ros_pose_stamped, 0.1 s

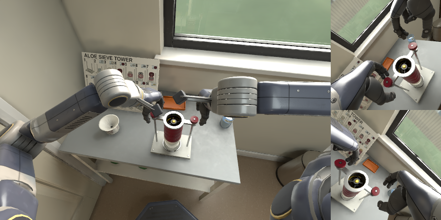R 396 -156 278, 0 0 -100, 99 -17 0, 46, tips 16 16 124, 23 77 125, 5 76 125, -10 41 63, -22 40 55. L 441 8 245, 0 0 -100, -78 62 0, 46, tips 18 -12 125, 24 -74 125, 6 -72 125, -10 -41 61, -21 -39 55. Base. Head -5 52. Camera 109 -7 683, 62 -6 -79, -9 -100 0
right_pose: {position: {x: 0.3958, y: -0.1564, z: 0.2776}, orientation: {x: -0.765, y: -0.644, z: -0.002, w: 0.002}}
right_gripper: {position: 0.0459}
right_thumb: {thumb_x: 0.0159, thumb_y: 0.0158, thumb_z: 0.1240}
right_index: {index_x: 0.0233, index_y: 0.0770, index_z: 0.1249}
right_middle: {middle_x: 0.0054, middle_y: 0.0763, middle_z: 0.1252}
right_ring: {ring_x: -0.0101, ring_y: 0.0411, ring_z: 0.0625}
right_little: {little_x: -0.0219, little_y: 0.0400, little_z: 0.0553}
left_pose: {position: {x: 0.4414, y: 0.0079, z: 0.2446}, orientation: {x: -0.434, y: 0.901, z: 0.000, w: 0.000}}
left_gripper: {position: 0.0462}
left_thumb: {thumb_x: 0.0178, thumb_y: -0.0119, thumb_z: 0.1246}
left_index: {index_x: 0.0238, index_y: -0.0738, index_z: 0.1254}
left_middle: {middle_x: 0.0063, middle_y: -0.0725, middle_z: 0.1246}
left_ring: {ring_x: -0.0100, ring_y: -0.0410, ring_z: 0.0614}
left_little: {little_x: -0.0214, little_y: -0.0391, little_z: 0.0554}
base: {forward: 0.0000, left: 0.0000, turn_left: 0.000}
head: {pan: -0.089, tilt: 0.900}

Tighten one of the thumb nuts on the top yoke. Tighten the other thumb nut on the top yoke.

right_pose: {position: {x: 0.3884, y: -0.1855, z: 0.2839}, orientation: {x: -0.764, y: -0.645, z: -0.001, w: 0.003}}
right_gripper: {position: 0.0443}
right_thumb: {thumb_x: 0.0158, thumb_y: 0.0165, thumb_z: 0.1240}
right_index: {index_x: 0.0232, index_y: 0.0764, index_z: 0.1258}
right_middle: {middle_x: 0.0058, middle_y: 0.0767, middle_z: 0.1253}
right_ring: {ring_x: -0.0101, ring_y: 0.0411, ring_z: 0.0645}
right_little: {little_x: -0.0209, little_y: 0.0390, little_z: 0.0583}
left_pose: {position: {x: 0.4418, y: 0.0072, z: 0.2454}, orientation: {x: -0.447, y: 0.894, z: -0.003, w: 0.003}}
left_gripper: {position: 0.0392}
left_thumb: {thumb_x: 0.0148, thumb_y: -0.0199, thumb_z: 0.1246}
left_index: {index_x: 0.0244, index_y: -0.0733, index_z: 0.1253}
left_middle: {middle_x: 0.0065, middle_y: -0.0730, middle_z: 0.1247}
left_ring: {ring_x: -0.0100, ring_y: -0.0409, ring_z: 0.0628}
left_little: {little_x: -0.0214, little_y: -0.0391, little_z: 0.0584}
base: {forward: 0.0002, left: 0.0000, turn_left: 0.000}
